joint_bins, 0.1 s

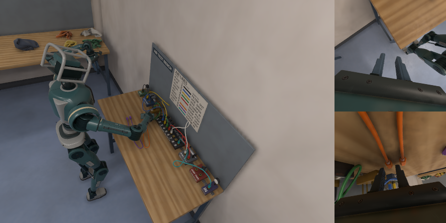R joints 73 33 -101 77 111 -28 139, 567 -62 31, 28 65 -71, -91 41 1, 27. L joints 108 102 -84 121 -73 97 155, 312 416 283, 19 -22 -96, -73 -68 1, 27. Torso joints 465. Base. Camera -53 -1132 1344, 44 56 -70, 85 -51 13

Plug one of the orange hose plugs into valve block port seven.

128 126 125 126 133 131 123 63 128 128 128 128 128 128 128 63 128 128 128 128
